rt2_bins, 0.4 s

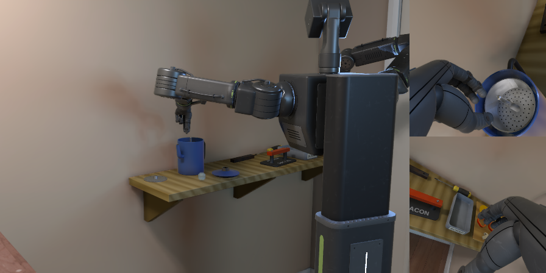R 482 -300 292, 0 0 -100, 100 0 0, 81, tips 13 -10 103, 18 89 104, 3 90 105, -11 90 102, -24 88 86. L 613 286 183, 1 1 -100, -96 27 0, 21, tips 13 -23 105, 20 -56 105, 5 -56 105, -9 -33 53, -18 -32 48. Base. Camera -1156 837 490, 93 -33 -18, -34 -94 0

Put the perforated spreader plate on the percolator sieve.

0 128 128 128 128 128 128 0 128 128 128 128 128 128 128 128 128 128 128 128 128 128 128 112 182 94 128 128 128 189 128 128 128 128 128 128 128 128 128 128 128 129 128 128 128 128 128 128
